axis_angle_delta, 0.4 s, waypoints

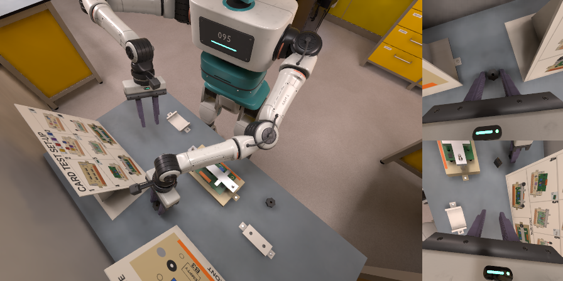R 457 -128 145, 32 9 -94, 83 -51 24, 40. L 677 57 22, 34 -13 -93, -34 -94 0, 44. Base. Camera 679 283 754, -40 -25 -88, -54 84 1

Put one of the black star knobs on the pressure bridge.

right position: -0.1 -0.1 -0.1
left position: -0.2 -0.1 1.2; rotation: 0.54 -0.84 -0.05 0.5; gripper: 2.7
base: 0.0 0.0 0.0
